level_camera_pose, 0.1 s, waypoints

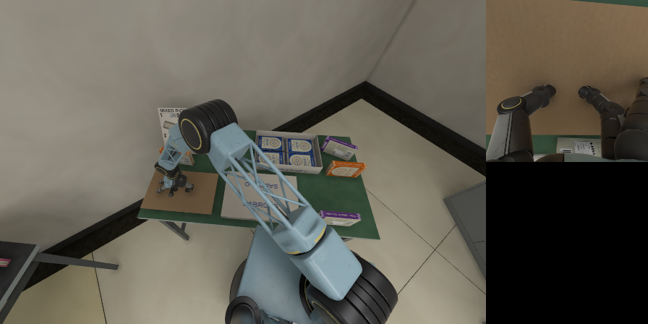R -356 985 457, -4 100 0, -100 -4 8, 35, tips 0 -31 174, 30 125 157, 0 27 179, -30 125 156. Base. Camera 1019, 0 83 55, 100 0 0
R411746364496600500400496508035t500500500i500500500m500500500r500500500 B500500500

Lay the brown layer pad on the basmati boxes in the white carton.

R415744364496600500400496508020t500510500i500502499m500488496r500502498
